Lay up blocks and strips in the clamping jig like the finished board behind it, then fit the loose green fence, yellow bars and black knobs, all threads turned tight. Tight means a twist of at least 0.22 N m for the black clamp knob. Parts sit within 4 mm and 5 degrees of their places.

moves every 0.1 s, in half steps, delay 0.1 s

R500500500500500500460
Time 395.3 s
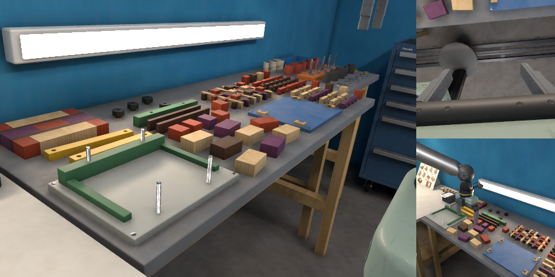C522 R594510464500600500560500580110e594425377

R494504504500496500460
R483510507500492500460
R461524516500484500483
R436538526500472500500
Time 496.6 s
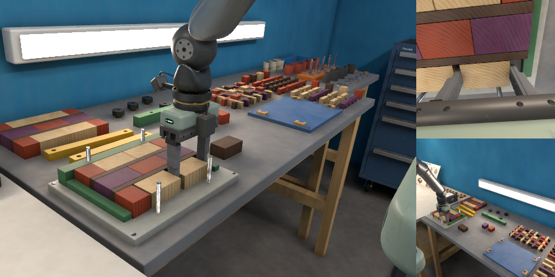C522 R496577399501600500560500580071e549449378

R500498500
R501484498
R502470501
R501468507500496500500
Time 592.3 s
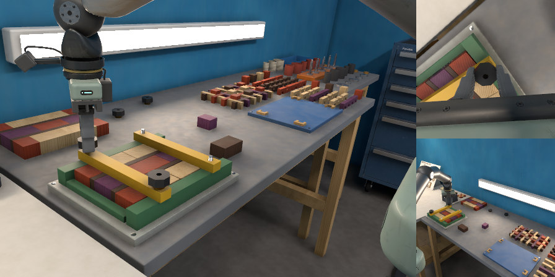C522 R449567399500600500473500596032e532473391

R502498501500618500500
R502498501500618500500
R502498501500616500500
R502498501500616500500
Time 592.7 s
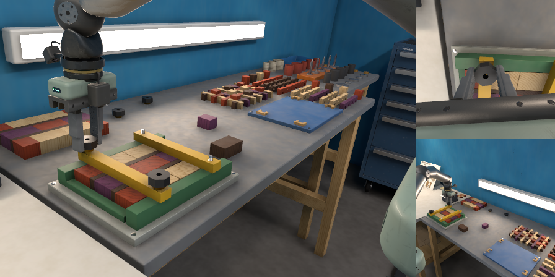C522 R449567399500600500559500581032e532473385

R502498501500616500500
R502498501500616500500
R502498501500618500500
R502498501500616500500
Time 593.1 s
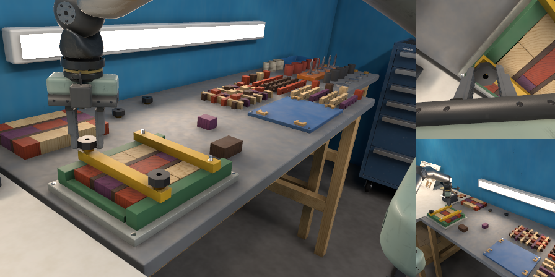C522 R449567399500600500600500505032e531473379

R502498501500616500500
R502498501500616500500e494510466
R502498501500618500500
R500498500500618500500
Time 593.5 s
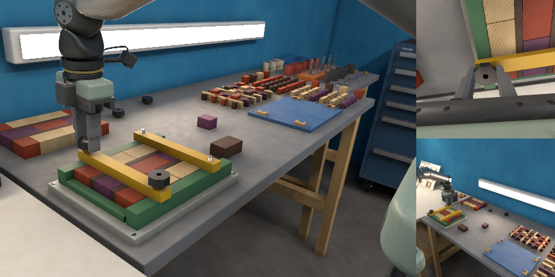C522 R449567399500600500566500425032e530475372

R500498500500616500500
R500498500500588500500
R500498500500542500500
hold
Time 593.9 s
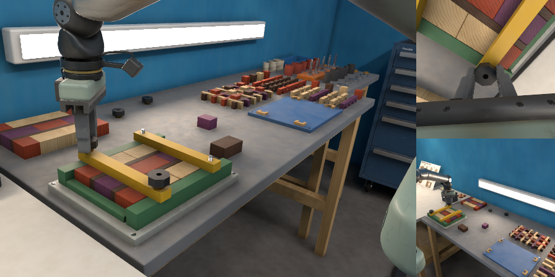C522 R449567399500600500499500400032e529478367

R500498500500502500500
hold
hold
R500498500500500500512
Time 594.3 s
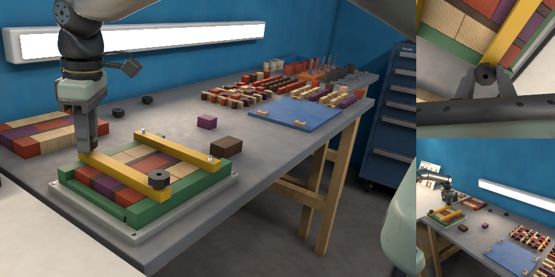C522 R449567399500600500497500400032e529478367

hold
R502498501
hold
R500500500500472500500
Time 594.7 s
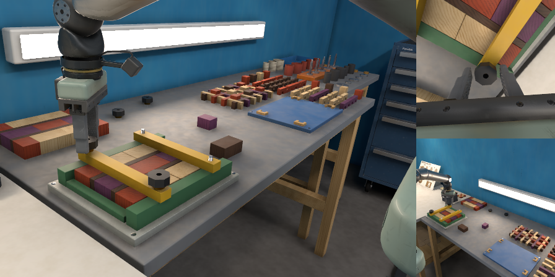C522 R449566399500600500497500400044e529478367

R500502500500424500500
R500500500500394500500
R500500500500386500500
R500500500500384500500
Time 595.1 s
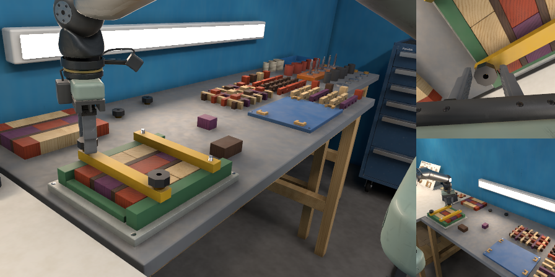C522 R449567399500600500554500416044e529476370

R500500500500382500500
R500500500500382500500
R500498500500384500500
R500500500500384500500
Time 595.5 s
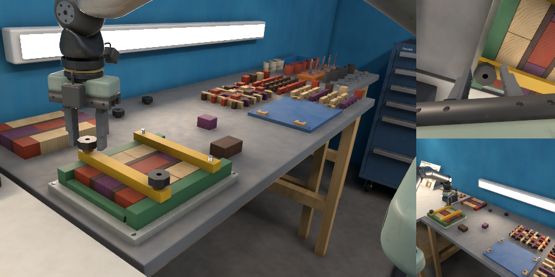C522 R449567399500600500600500490044e530474376

R500500500500384500500
R500500500500384500500
R500500500501384498500
R500500500501384498500
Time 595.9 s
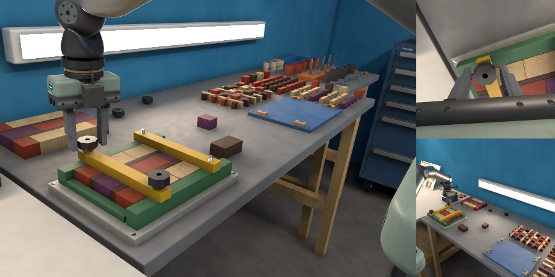C522 R449567399500600500570500571044e531472382

R500500500500382500500
R500500500500382500500
R500500500500384500500e503502521
R500500500500384500500
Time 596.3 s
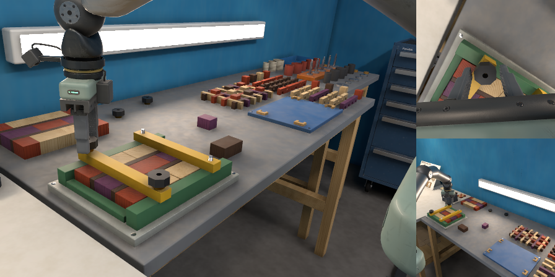C522 R449567399500600500487500599044e532472389

R500500500500384500500
R500500500500384500500
R500500500500384500500
R502500501500384500500
